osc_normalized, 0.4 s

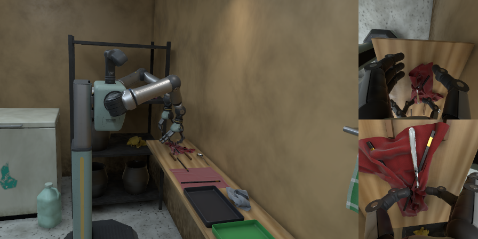R 497 37 44, -12 0 -99, -99 -11 12, 29, tips 0 -25 129, 23 101 131, 0 21 130, -23 100 131. L 488 221 90, 1 -1 -100, 100 -2 1, 59, tips 0 39 145, 23 -38 147, 0 -38 147, -23 -38 146. Base. Camera -91 -1903 691, 29 93 -23, 96 -29 6

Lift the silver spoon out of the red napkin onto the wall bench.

[-0.007, 0.014, -0.066, 0.003, -0.032, 0.000, 0.70, 0.000, 0.025, 0.006, 0.000, 0.013, -0.006, 0.000, -0.012, 0.011, 0.000, 0.012, -0.006, 0.000, 0.000, 0.000, 0.000, 0.000, 0.000, 0.05, 0.000, 0.000, 0.000, 0.000, 0.000, 0.000, 0.000, 0.000, 0.000, 0.000, 0.000, 0.000, 0.000, 0.000, 0.000]
